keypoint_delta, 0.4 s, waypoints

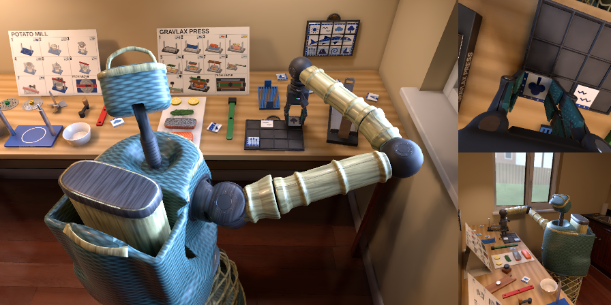R 232 946 1131, 0 100 -1, -100 0 8, 49. Base. Camera 997, -3 71 70, 100 4 0

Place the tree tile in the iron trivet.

R501518500490500501508500499
